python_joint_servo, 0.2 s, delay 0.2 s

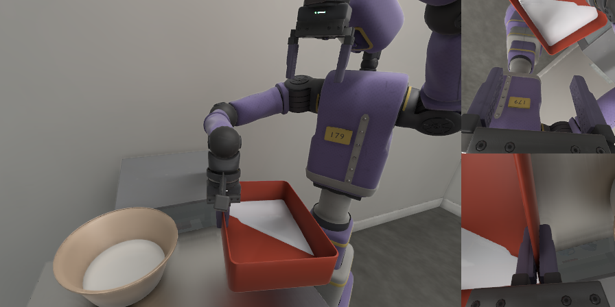R joints 69 46 -70 93 73 -86 2, 405 -170 158, 10 8 -99, 67 -74 1, 3. L joints 146 -6 -112 53 146 -103 56, 325 -52 471, 0 0 -100, 0 -100 0, 68. Torso joints 418. Camera 724 60 486, -76 -52 -39, -57 82 4
right.servo_j([1.206, 0.802, -1.216, 1.631, 1.269, -1.504, 0.028])
right.gripper.move(0.003)
left.servo_j([2.540, -0.099, -1.949, 0.932, 2.550, -1.800, 0.969])
left.gripper.move(0.068)
torso.move(0.418)

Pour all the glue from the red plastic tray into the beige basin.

right.servo_j([1.218, 0.803, -1.176, 1.583, 1.275, -1.548, 0.260])
right.gripper.move(0.000)
left.servo_j([2.540, -0.099, -1.949, 0.934, 2.550, -1.799, 0.969])
